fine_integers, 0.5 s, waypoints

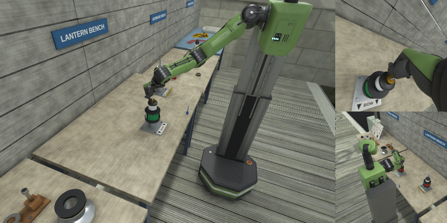R 412 -620 199, -7 4 -100, -54 -84 0, 0, tips 29 67 106, 18 47 121, 6 45 63, -10 43 56. Base. Camera 1240 -271 778, -77 -22 -59, -32 95 5
41174,-62048,19903,-29945,8689,1181,0,2932,6740,10616,1779,4691,12104,600,4485,6293,-1009,4339,5586,0,0,0

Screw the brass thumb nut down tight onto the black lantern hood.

41616,-60846,20303,-30037,8644,1207,0,1982,6311,11144,2343,2066,10206,599,4590,6098,-1009,4389,5436,23,0,11
